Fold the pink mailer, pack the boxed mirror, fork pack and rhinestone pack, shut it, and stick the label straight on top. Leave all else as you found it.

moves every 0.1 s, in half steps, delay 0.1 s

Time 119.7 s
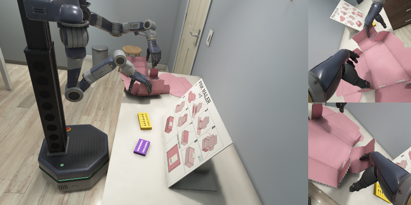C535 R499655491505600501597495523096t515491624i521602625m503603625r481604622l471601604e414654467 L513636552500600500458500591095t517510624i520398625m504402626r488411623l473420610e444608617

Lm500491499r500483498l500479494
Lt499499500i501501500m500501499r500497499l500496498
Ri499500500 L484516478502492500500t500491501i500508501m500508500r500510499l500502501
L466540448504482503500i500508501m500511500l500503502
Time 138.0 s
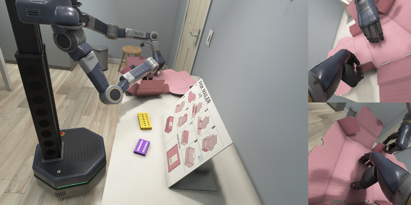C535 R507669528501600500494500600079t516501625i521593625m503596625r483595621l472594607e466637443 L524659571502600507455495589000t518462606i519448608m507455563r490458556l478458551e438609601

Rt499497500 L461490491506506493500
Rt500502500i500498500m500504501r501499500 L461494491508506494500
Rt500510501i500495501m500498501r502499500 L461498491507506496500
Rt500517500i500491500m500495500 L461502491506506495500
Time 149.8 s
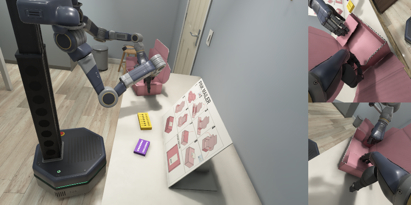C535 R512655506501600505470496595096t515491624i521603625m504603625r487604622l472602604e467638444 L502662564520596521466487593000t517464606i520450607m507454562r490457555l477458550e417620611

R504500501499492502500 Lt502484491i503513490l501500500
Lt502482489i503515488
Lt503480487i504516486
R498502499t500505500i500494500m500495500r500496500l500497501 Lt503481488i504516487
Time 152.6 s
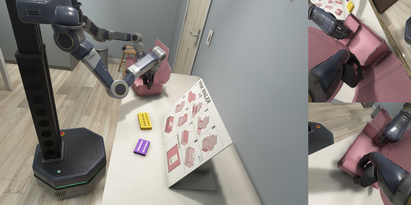C535 R511658511511596475464527589042t515519624i521574625m504577625r488570622l472573609e472633450 L501662565520596521466487593000t517464606i519450607m507454562r490457556l478458551e417620611

R504524485492502500500
hold
hold
R503524484496500499500
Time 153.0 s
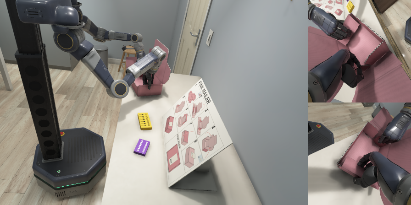C535 R511658511511596474465528589042t515518624i521574625m504576624r487570622l472573609e473633450 L501662565520596521466487593000t517464606i519450607m507454562r490457556l478458551e417620611

R504524485501500502500
R505522483507502506500
R505518483511502505500
R503516484511502505500
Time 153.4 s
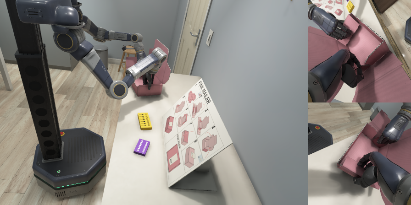C535 R511658510509598480464522591041t515519624i521574625m504576624r487571622l472573609e471634449 L501662565520596521466487593000t517464606i519450607m507454562r490457556l478458551e417620611

R504514487507502504500
R503514488501500502500
R501512490498500501500
R500510494
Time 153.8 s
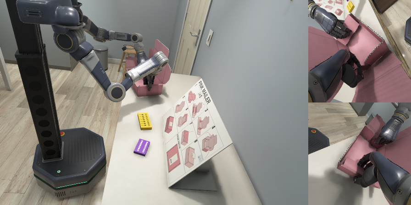C535 R512659509506599489463513592040t515521624i521574625m504577625r487572622l472573609e469636447 L501662564520596521466487593000t517464606i519450607m507454562r490457556l478458551e417620611

hold
R500510494
hold
R499508496
R492500512494502500500t500499500i501500500m500501500r500502500l500502500
R486492525t500494500i500505500m500504500r500507500l501506500
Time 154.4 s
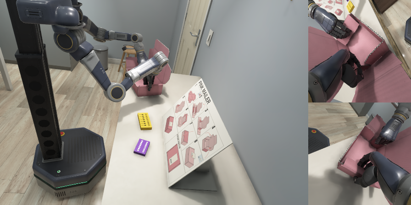C535 R512659509506599488463513592040t515521624i521574625m504576625r487571622l472573609e469636447 L501662564520596521466487593000t517464606i519450607m507454562r490457556l478458551e417620611

R490488520507500504500t500492500i500508500m500506500r500511500l501508500
R496488505524500509500i500508500r500509500l500509500
R499494496528500510500t499497500i500505500m500503500
R500498494522500509500i500502500
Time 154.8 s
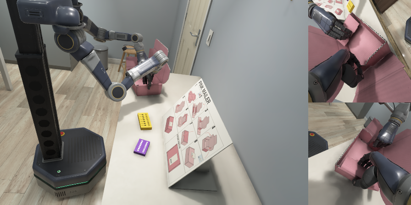C535 R510657513502600495464506593055t515511624i521581625m504582625r487581622l473582609e469636449 L501662565520596521466487593000t517464606i519450607m507454562r490457556l478458551e417620611

hold
R498500499504500501500t500501500
Re504496495
hold
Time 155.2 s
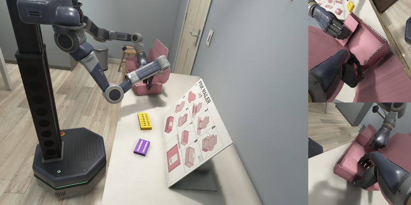C535 R510657513498600505464494593058t515510624i521583625m504583625r487582622l472585609e467638447 L501662565520596521466487593000t517464606i519450607m507454562r490457556l478458551e416620611

Rm500500501
Rm500499501
Rt500502501
hold
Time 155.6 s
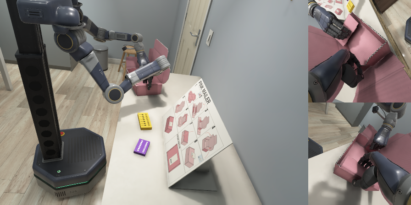C535 R510657513498600505464494593058t515510624i521583625m504583626r487583622l472585609e467638447 L501662565520596521466487593000t517464606i519450607m507454562r490457556l478458551e416620611

R499500498
Rm499499500
hold
Rt500502499
Rm500498499
R498500499 Lt501488493i502511492
L496502499t500499500i500501500
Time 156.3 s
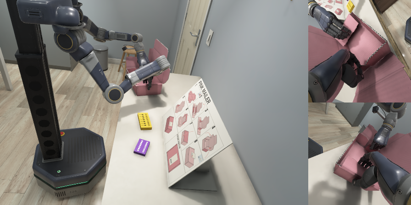C535 R510657513498600505464494593056t515512624i521583625m503583626r487582622l472585609e467638447 L501662565520596521466487593000t517464606i519450607m507454562r490457556l478458551e416620611

Lt500502500i500499500
Rt501501500m501498500 Lt500503500i499497500
Lt500504500i499496500
Lt500507500i498489500m500500502r500501502l500501501
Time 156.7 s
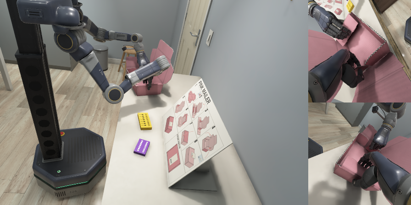C535 R510657513498600505464494593056t515511624i521583625m504582625r487582622l472585609e467638447 L501662565520596521466486593001t517467606i519447607m507454562r490457556l478458551e416620611

L499478498t500508500i498487500m500503504r500504504l501502505
Rt500501500 L499440498t500504500m500500507r500501505l500501504
L494418500498496501500i499495501m500500506r500501503l501502504
L487422502493486502500m500500506r500499504l500501504
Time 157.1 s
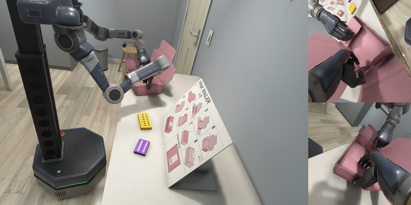C535 R510657513498600505464494593056t516511624i521583625m504582625r487582622l472585609e467638447 L501652564519596521465487593013t517473606i517434607m507455569r490459560l478460555e418616612

L480434505488474505500m500501505l501501504e493480517
L474444505483466510500r500499503
Rt499501500 L469452506480462511500r500500502
L469454506480460511500l500500501
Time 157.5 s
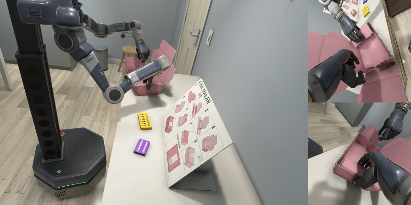C535 R510657513498600505464494593056t515511624i521583625m504582625r487582622l472585609e467638447 L495639565510599513444495583013t517473606i517434608m507456573r490458564l479461559e415614616

L469456506482458511500m500500501r500501501
L467456505482458511500r500501501
Rm500499500 L474466505485468508500
Rt500501501 L487484502r500501501
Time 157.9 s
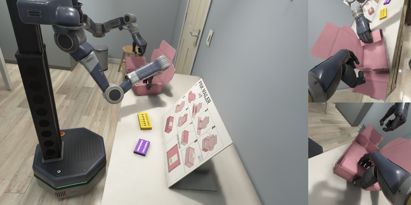C535 R510657513498600505464494593056t515511624i521583625m504582625r487582622l472585609e467638447 L489631566501600502424500565013t517473606i517434608m507457574r490459565l479461559e411614617

hold
L501500498500500500500
Rt500502500m499499500
Lt500500501i500498502
Lt501506509i499491511m499499512r500501505l501500501
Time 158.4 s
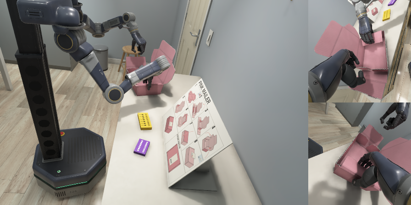C535 R510657513498600505464494593056t515511625i521583625m504582625r487582622l472585609e467638447 L489630566500600500422500562013t517473606i517434608m507456574r490460566l479461559e410614617

Lt502520517i500476517m498491532r499499524l501502514
Rt500501499 Lt501530516i502469513m498463547r497474550l499490538
Rm500499500 Lt498531507i504475505m498441537r497443549l495458546
Lt498520501i504488500m499447518r499442530l492434527
